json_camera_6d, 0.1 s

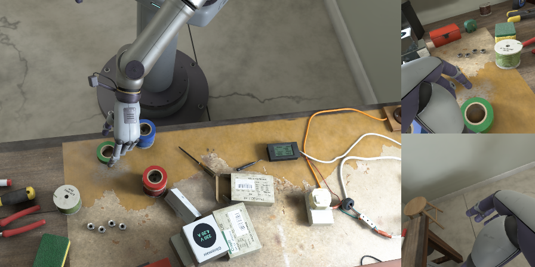R -367 -352 1207, -13 97 21, -96 -18 23, 106, tips 16 -12 136, 28 115 137, 6 116 138, -18 116 134. L -242 36 1270, -45 52 73, -33 -85 41, 47, tips 17 -4 137, 27 -100 138, 6 -36 99, -11 -30 88. Camera 1199, 13 -47 -87
{"right": {"position": [-0.367, -0.352, 1.207], "rotation": [-0.263, 0.170, -0.950, -0.956, -0.178, 0.233], "gripper": 0.106, "thumb": [0.016, -0.012, 0.136], "index": [0.028, 0.115, 0.137], "middle": [0.006, 0.116, 0.138], "ring": [-0.018, 0.116, 0.134]}, "left": {"position": [-0.242, 0.036, 1.270], "rotation": [-0.830, 0.059, -0.555, -0.332, -0.851, 0.406], "gripper": 0.047, "thumb": [0.017, -0.004, 0.137], "index": [0.027, -0.100, 0.138], "middle": [0.006, -0.036, 0.099], "ring": [-0.011, -0.030, 0.088]}}

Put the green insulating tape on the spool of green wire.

{"right": {"position": [-0.367, -0.352, 1.207], "rotation": [-0.263, 0.170, -0.950, -0.956, -0.178, 0.233], "gripper": 0.106, "thumb": [0.016, -0.012, 0.136], "index": [0.028, 0.115, 0.137], "middle": [0.005, 0.116, 0.138], "ring": [-0.018, 0.116, 0.134]}, "left": {"position": [-0.244, 0.044, 1.286], "rotation": [-0.830, 0.059, -0.555, -0.332, -0.851, 0.406], "gripper": 0.041, "thumb": [0.016, -0.009, 0.137], "index": [0.027, -0.096, 0.138], "middle": [0.005, -0.036, 0.098], "ring": [-0.011, -0.031, 0.088]}}
